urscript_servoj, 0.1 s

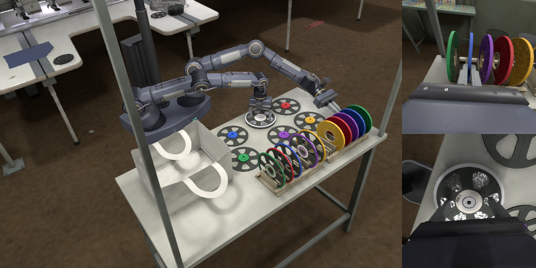R joints -52 95 9 25 -22 77 -57, 417 328 -1, 0 0 -100, 88 47 0, 91. L joints 39 62 15 47 -120 -27 74, 761 497 87, 92 -15 -37, -16 -99 0, 7. Torso joints 521. Base. Camera 1311 -748 1051, -62 46 -63, 66 74 -11
servoj([-0.9115, 1.6608, 0.1623, 0.4326, -0.3782, 1.3508, -0.9988]) # right
rq_move(44) # right
servoj([0.6836, 1.0868, 0.2602, 0.8248, -2.0958, -0.4755, 1.2932]) # left
rq_move(240) # left
set_torso([0.521])
set_base([0.000, 0.000, 0.0000])

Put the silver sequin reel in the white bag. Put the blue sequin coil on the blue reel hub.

servoj([-0.9113, 1.6638, 0.1626, 0.4307, -0.3775, 1.3517, -0.9994]) # right
rq_move(56) # right
servoj([0.6827, 1.0832, 0.2587, 0.8276, -2.0956, -0.4759, 1.2955]) # left
set_base([0.000, 0.000, 0.0003])
